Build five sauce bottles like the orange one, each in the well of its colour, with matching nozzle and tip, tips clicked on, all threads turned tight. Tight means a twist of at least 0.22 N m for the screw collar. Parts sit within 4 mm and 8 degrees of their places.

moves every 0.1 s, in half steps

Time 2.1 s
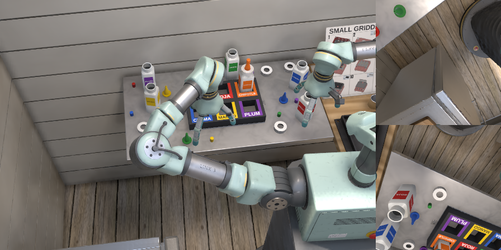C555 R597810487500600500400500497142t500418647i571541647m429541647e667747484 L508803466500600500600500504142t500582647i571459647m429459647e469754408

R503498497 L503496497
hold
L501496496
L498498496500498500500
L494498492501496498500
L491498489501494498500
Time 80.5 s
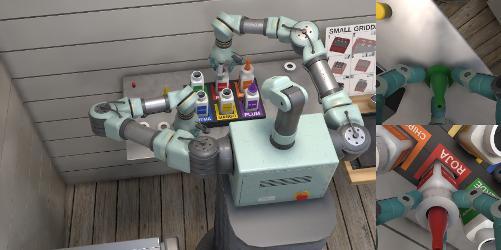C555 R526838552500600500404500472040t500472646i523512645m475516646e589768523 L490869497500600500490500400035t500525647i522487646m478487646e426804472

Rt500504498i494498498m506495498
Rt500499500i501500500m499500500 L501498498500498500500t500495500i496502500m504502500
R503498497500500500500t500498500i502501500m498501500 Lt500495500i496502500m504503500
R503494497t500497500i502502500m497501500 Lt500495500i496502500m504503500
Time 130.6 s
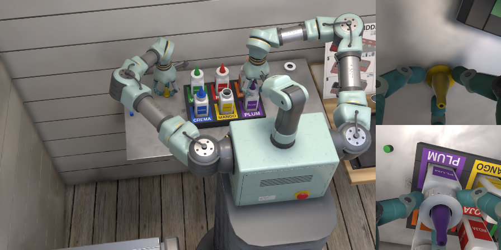C555 R553837530500600499402500520040t500474645i526515645m476514645e622763524 L470869556500600500581500442034t500526647i521488646m478487647e442788494

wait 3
R503500497t500515494i480488491m518489492
R503502497500494500500t500501500i498499500m502499500
R501504498500464500500t500499500i501501500m499501500
R501502498500428500500t500498500i502501500m498501500
R500500497502394501500t500497500i503501500m498502500
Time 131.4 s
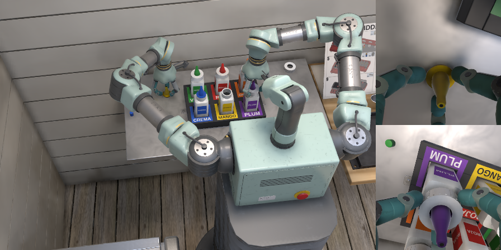C555 R553838530500600499400500503045t500472646i528517646m473515646e622763524 L470869555500600500581500442034t500526647i521488646m478487647e442788494

R500496497502372501500t500497500m498502500
R501494496502360501500
R501494496501356498500t500497500i500499500
R501494496500354500500t500496500i500500501m498501500
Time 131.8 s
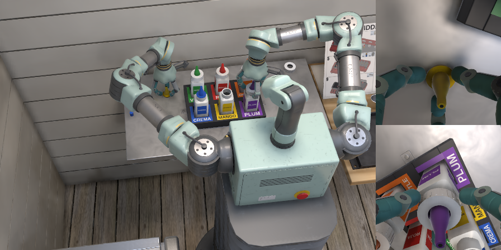C555 R553837530500600500427500432050t500468646i530518646m472517646e621761523 L470869556500600500581500442034t500526647i521488646m478487647e442788494

R501494496500354500500
R501496498500354500500i501500501
R501498498502354501500t500499501m499500501
R504498498502354501500
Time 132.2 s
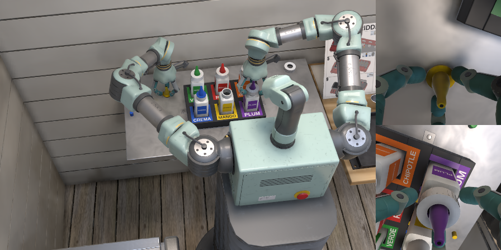C555 R553837530500600500504500400054t500465646i531518647m470518646e620759522 L470869556500600500581500442034t500526647i521488646m478487647e442788494

R503498497500354500500
R503496497500354500500
R501496498500352500500
R501498498500352500500
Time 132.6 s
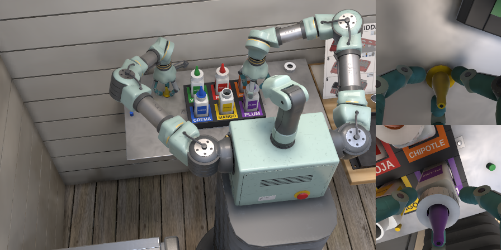C555 R553837530500600500578500438055t500465647i531517647m469518647e620757522 L470869556500600500581500442034t500526647i521488646m478487647e442788494

R503498497500354500500
R503498497500354500500
R503498497500354500500
R503498497500354500500
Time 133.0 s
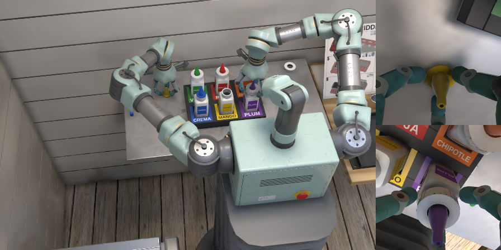C555 R553837530500600500598500518055t500465647i531517647m469518647e620756522 L470869556500600500581500442034t500526647i521488646m478487647e442788494

R503498497500354500500
R503498497500354500500
R503498500500358500500
R503498500500378500500
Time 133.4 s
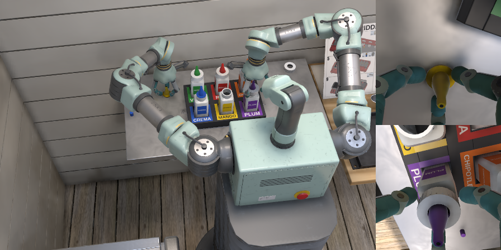C555 R553837530500600500551500586055t500465647i531517647m469518647e619756521 L470869556500600500581500442034t500526647i521488646m478487647e442788494

R503496500500404500500
R503498497500440500500
hold
R503498497
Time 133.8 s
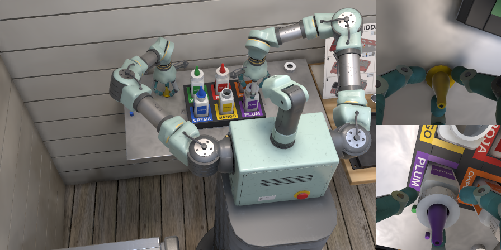C555 R553837530500600500510500600055t500465647i531517647m469518647e619755521 L470869556500600500581500442034t500526647i521488646m478487647e442788494

hold
hold
hold
Rt500506500i495498500m505497500
hold
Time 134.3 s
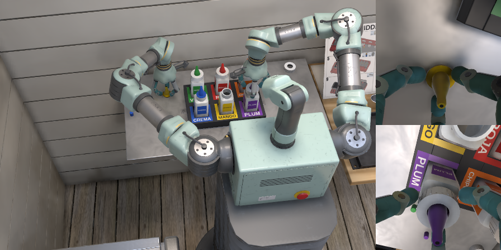C555 R553837530500600500509500600050t500468647i529517647m471517647e619755521 L470869556500600500581500442034t500526647i521488646m478487647e442788494

R503498497500502500500t500506500i495498500m505497500
R503498497500508500500t500506500i495497500m505497500
R503498497500536500500t500502499i498499499m502499499
R503498497500570500500t500512495i485491493m515491493e497500500
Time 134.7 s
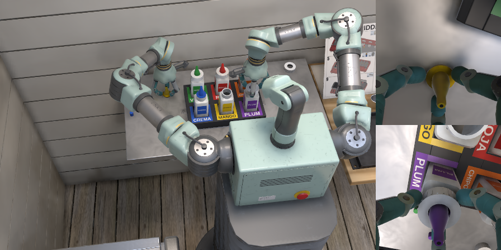C555 R553837530500600500520500598044t500471647i527516647m474515647e619755521 L470869556500600500581500442034t500526647i521488646m478487647e442788494

R503498497500604500500t500522490i472484485m528484485
R501498498500626500500t500529485i465480477m535479477
R501498498500640500500i465480478
R503498497500644500500m533480478
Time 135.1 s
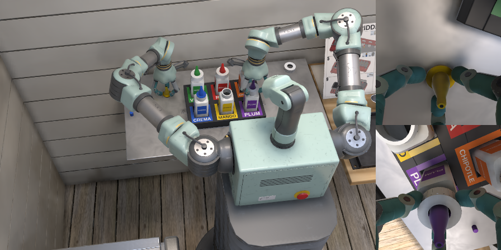C555 R553837530500600500580500560040t500473646i525515646m476515646e619755521 L470869556500600500581500442034t500526647i521488646m478487647e442788494

R503498497502646501500
R503498497502646501500
R503498497502646501500
R503498497500646500500
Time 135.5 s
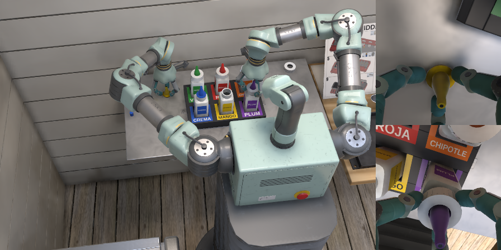C555 R553837530500600500598500479040t500473646i525515646m476515646e620757522 L470869556500600500581500442034t500526647i521488646m478487647e442788494

R503498497500646500500
R501498498500646500500e497506503
R503498497500646500500
R503498497500646500500
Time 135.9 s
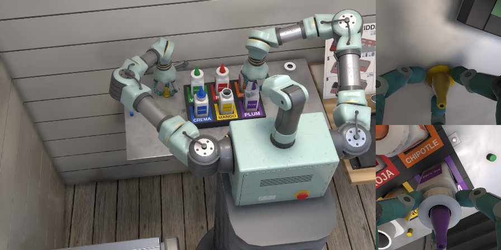C555 R553837530500600500548500412040t500473646i525515646m476515646e620758522 L470869556500600500581500442034t500526647i521488646m478487647e442788494

R503498497500646500500
R503498497500646500500
R503498497500646500500
R503498497500646500500
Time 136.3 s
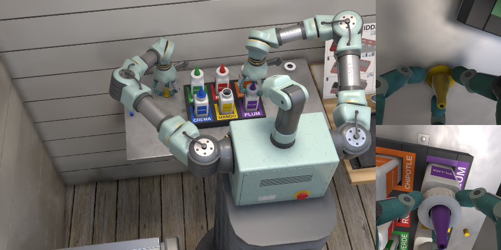C555 R553837530500600500466500406040t500473646i525515646m476515646e621759523 L470869556500600500581500442034t500526647i521488646m478487647e442788494

R503498497500646500500
R503498497500646500500
R503498497500646500500
R503498497500642500500e499512504
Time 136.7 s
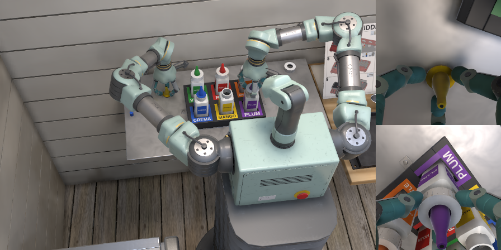C555 R553838530500600500407500464040t500473646i525515646m476515646e621762523 L470869556500600500581500442034t500526647i521488646m478487647e442788494

R503498497500622500500
R503498497500596500500
R501498498500558500500
hold
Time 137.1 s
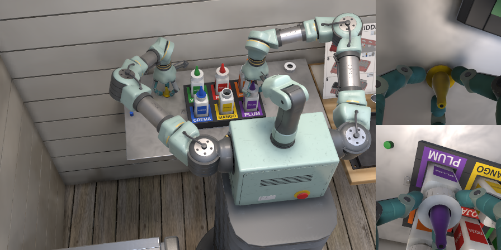C555 R553838530500600500401500516040t500473646i525515646m476515646e621763524 L470869556500600500581500442034t500526647i521488646m478487647e442788494

hold
R503496497
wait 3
Rt500521491i473484485m525483485
R503498497500494500500t500507498i490494497m509494497
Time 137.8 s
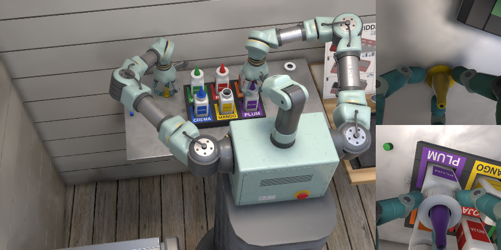C555 R553838530500600500401500517041t500473646i526515646m476515646e621763524 L470869556500600500581500442034t500526647i521488646m478487647e442788494

R503498497500466500500t500499500i501500500m500501500
R503498497499432502500t500498500i502501500m499501500
R501498498499398502500t500497500i502502500m498502500
R503498500500376500500t500497500i503502500m497502500
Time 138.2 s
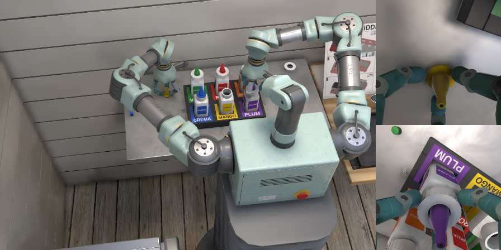C555 R553838530500600500403500476047t500469646i528517646m473516646e621762524 L470869556500600500581500442034t500526647i521488646m478487647e442788494

R503496497500364500500t500496500i504502500m495503500
R503496497500360500500t500496500i502501500m496501500
R503498497500358500500i501500500
R503498497500358500500m499500500
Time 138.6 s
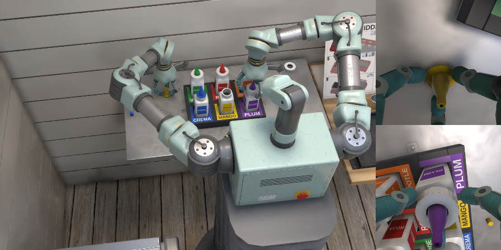C555 R553838530500600500451500413055t500465646i531518647m469518646e621760523 L470869556500600500581500442034t500526647i521488646m478487647e442788494

R503498497500358500500
R501498498500358500500
R501498498500358500500
R501498498500360500500
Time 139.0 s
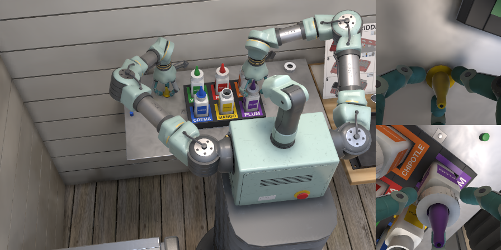C555 R553838530500600500532500405055t500465646i531518647m469518646e620759522 L470869556500600500581500442034t500526647i521488646m478487647e442788494

R503496497500360500500
R503496497500358500500
R503498497500358500500
R504498498499358502500
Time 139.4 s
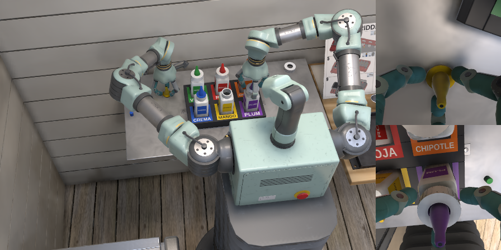C555 R553837530500600500591500459055t500465646i531518647m469518646e620757522 L470869556500600500581500442034t500526647i521488646m478487647e442788494

R504498498499358502500
R504498498500358500500
R503498497500358500500
R501498496500362500500
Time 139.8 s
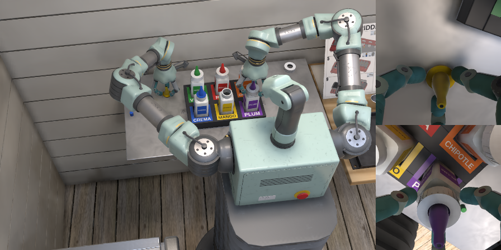C555 R553838530500600500592500540055t500465646i531518647m469518646e619756522 L470869556500600500581500442034t500526647i521488646m478487647e442788494

R501498498500382500500
R501498498500408500500
R503498500500444500500
hold
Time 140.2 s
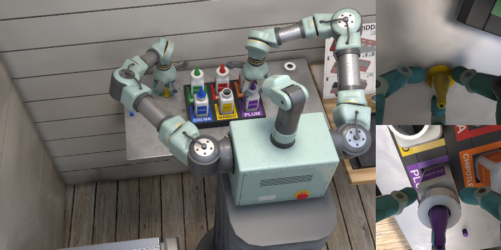C555 R553838530500600500561500579055t500465646i531518647m469518646e619756521 L470869556500600500581500442034t500526647i521488646m478487647e442788494

R503496497
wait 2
R503498497
Rt500504500i497498500m503498500
Ri496497500m504498500
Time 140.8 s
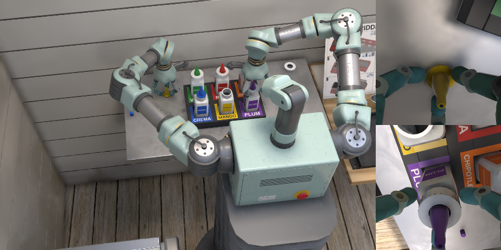C555 R553837530500600500560500580054t500465646i530518647m470518646e619756521 L470869556500600500581500442034t500526647i521488646m478487647e442788494

Rt500504500i496497500m504498500
Rt500504500i496497500m504498500
R503498497500508500500t500504500i496498500m504497500
R503498497500536500500t500504500i499500500m500499500
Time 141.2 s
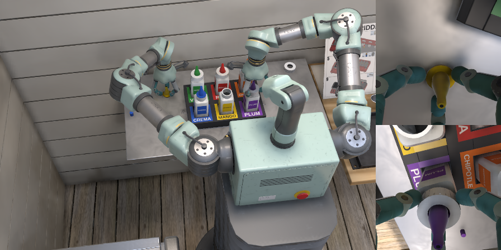C555 R553837530501600500560500580045t500470646i527515647m473516647e619756521 L470869556500600500581500442034t500526647i521488646m478487647e442788494

R501498498500572500500t500504499i493496498m507496498e500502500
R503498500502606501500t500515494i479488490m521488490
R503498500502630501500t500525488i467481480m532481481
R503498497502642501500t500527486i464481477m534480478
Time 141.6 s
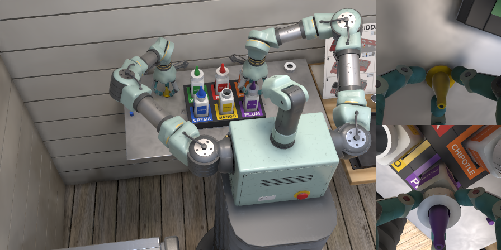C555 R553838530500600500592500539041t500472646i526514646m475515646e619756521 L470869556500600500581500442034t500526647i521488646m478487647e442788494

R503498497500648500500
R503498497500648500500t500526487
R503498497500648500500
R503498497500648500500i465481478
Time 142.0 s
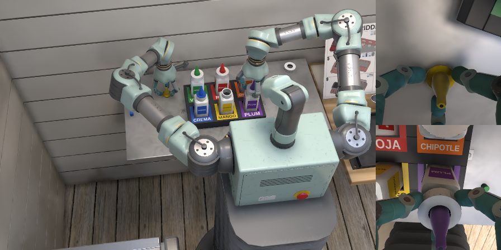C555 R553838530500600500589500455040t500473645i525514646m475515646e620757522 L470869556500600500581500442034t500526647i521488646m478487647e442788494

R503498497500648500500e500506503
R503498497500650500500
R503498497500646500500
R503498497500626500500
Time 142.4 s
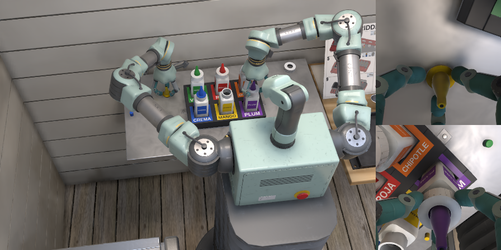C555 R553838530500600500523500403040t500473645i525514646m475515646e620758522 L470869556500600500581500442034t500526647i521488646m478487647e442788494

R503498497500604500500
R501498498500588500500
R501498498500580500500
R503498497500578500500
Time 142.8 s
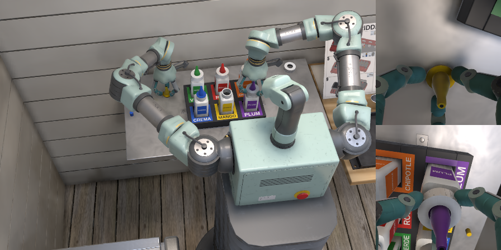C555 R553838530500600500467500406040t500473645i526514646m475515646e620760523 L470869556500600500581500442034t500526647i521488646m478487647e442788494

R503498497500578500500
R503498497500578500500t500525488i464483478
R503498497500576500500
R504498495500562500500i461487478m530478480
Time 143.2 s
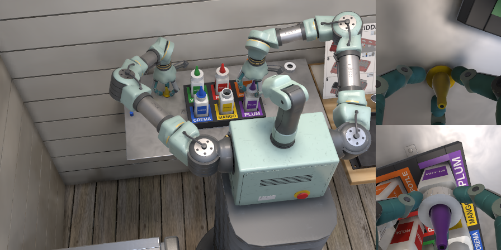C555 R553838530500600500430500429040t500473645i529510646m479518645e621761523 L470869556500600500581500442034t500526647i521488646m478487647e442788494

R503498497500486500500i459489478m527476481
hold
Ri458491478m525474481
Ri459488477m529476480
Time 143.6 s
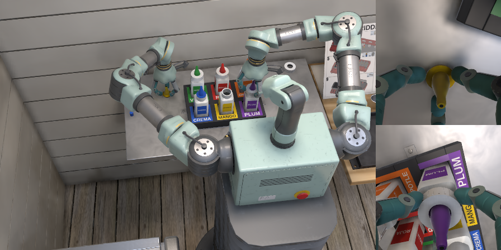C555 R553838530500600500434500425040t500473645i527513646m476516646e621761523 L470869555500600500581500442034t500526647i521488646m478487647e442788494

hold
Rt500517493i474488488m521484489 Lt500495500i496502500m504503500
Rt500504499i493497498m506496498
Rt500499500i501500500m500501500 L503496497500502500500t500495500i496502500m505503500
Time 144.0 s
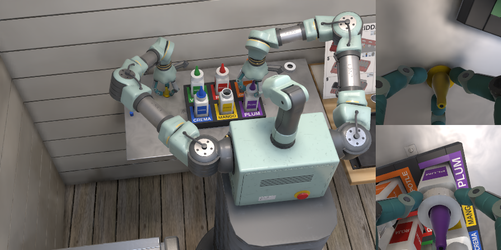C555 R553838530500600500435500424041t500472646i527513646m476515646e621761523 L470869556500600500581500442028t500522647i519489646m481489647e442788494

Rt500498500i502502500m498501500 Lt500495500i496502500m505503500
R503492497500502500500t500497500i502502500m497501500 Lt500495500i496502500m505503500
R503478497t500495500i503503500m495502500 L503498497500502500500t500495500i496502500m505503500
R504456498502500501500t500492500i505505500m493503500 L501492498t500495500i496503500m505503500
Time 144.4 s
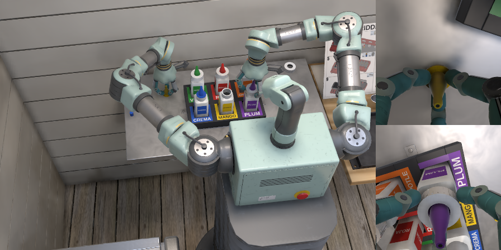C555 R553837530500600500434500425049t500468646i530515647m473517646e621760523 L470869555500600500581500441018t500517647i515491647m485492647e442788494

R506430500 L503478497500500500500t500498499i498502499m503502498
R513418503502500501500 L503456497500498500500t500492495i490506494m511506493
R529422509503502500500m498500500 L505424497t500487492i483510489m518510488
R548442517503504500500t500499501 L507398495t500484492i480511488m520512487
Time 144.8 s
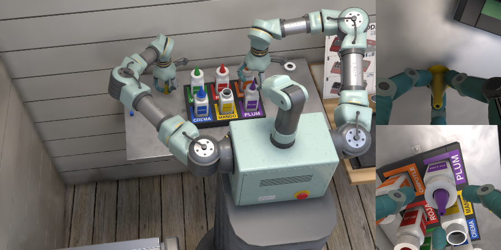C555 R555825531500600501434500425061t500462646i534519647m467520646e624753520 L470863555500600500581500441015t500515646i514492646m487493646e442784493

R573470528503506500500 L511378493i481511488
R593496539502508501500 L516370490
R606520545503508500500 L525368489m520511488
R612538551504508501500 L534372484i482511489
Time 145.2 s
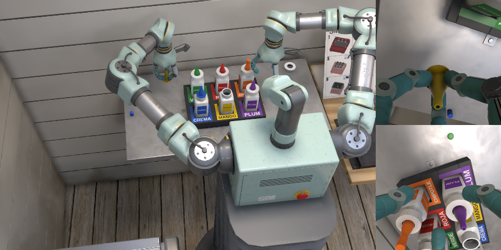C555 R568823537499600502431501428062t500461647i534519647m467519646e636753517 L472842554500600500581500441014t500515646i514492646m487493646e442773491

R611552555504508501500 L545378478
R604560560504510501500 L557390470
R592562571506510500500 L571406463
R579562583506510500500 L584428456
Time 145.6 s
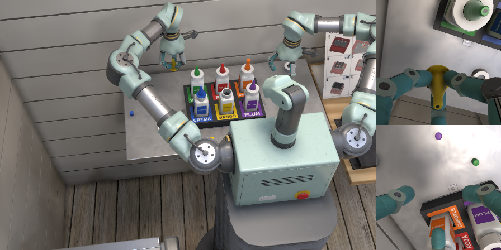C555 R586832548499600505427502432062t500461647i534519647m467519646e649760515 L481823550500600500581500441014t500515646i514492646m487493646e444762489

R562562597506510500500 L597454451
R550562605506510500500 L608476447
R540562610506510500500 L613494444
R534564611507510501500 L617504442
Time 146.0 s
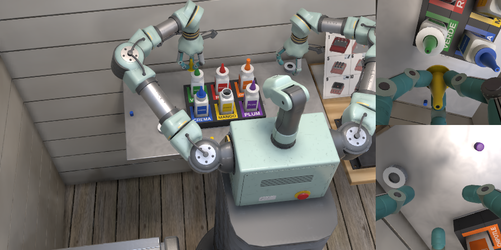C555 R595844566499600507423504436062t500461647i534519647m467519646e649768518 L498818542500600500581500441014t500515646i514492646m487493646e449757491

R530566607506508502500 L618510438
R528566597506508502500 L617512439
R520562578504506501500 L612518443
R514554554 L598526450
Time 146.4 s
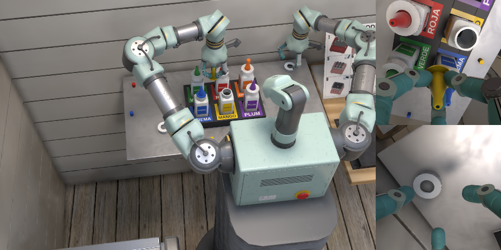C555 R600855583498600509420504440062t500461647i534519647m467519646e643779522 L518820533500600500581501441014t500515646i514492646m487493646e457757497

R507538529503504500500 L576532460
R502522513503502500500 L550534472
R500508503 L526530482
L511520491
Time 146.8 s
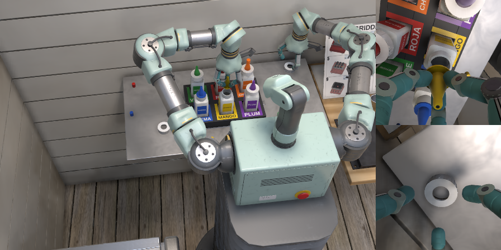C555 R602861588499599510419505441062t500461647i534519647m467519646e640783524 L529826528500600500581500441014t500515646i514492646m487493646e464760502

hold
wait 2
L498498499
hold
R498496496 L497498497
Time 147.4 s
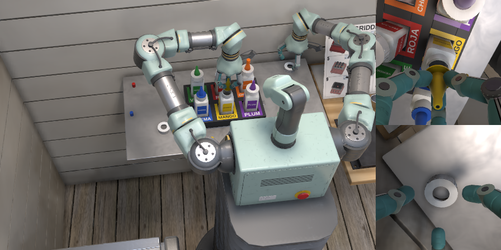C555 R601861588499599511419505441062t500461647i534519647m467519646e640783524 L529828527500600500581500441014t500515646i514492646m487493646e464761503

R495496496 L496500499
hold
L497498497
hold
hold
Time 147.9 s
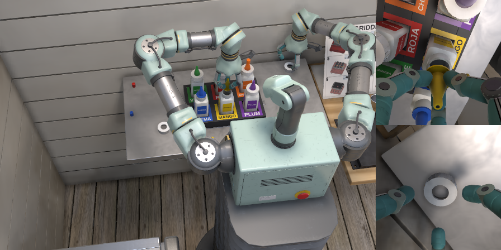C555 R601861588499599511419505441062t500461647i534519647m467519646e640783524 L529828527500600500581500441014t500515646i514492646m487493646e463761503

R500498497 L500498497
R501506496 L500504497
R501516496 L498510496
R501530496 L498520496501500498500
R500538497 L498524496
